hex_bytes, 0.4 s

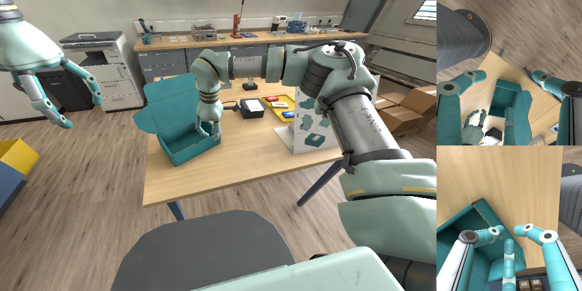R -27 379 427, 0 100 1, -43 1 -90, 18, tips 0 -17 146, 15 9 145, -14 8 145. L -327 176 283, -2 100 1, -99 -2 11, 86, tips 0 51 147, 44 -25 147, -44 -25 146. Base. Head -11 46. Camera 511, 0 72 69, 100 0 0

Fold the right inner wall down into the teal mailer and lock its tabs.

6118779CB7F7818796D7E80080080080080080080080080080280D803800800800651800800800800800800800800800800800800800800
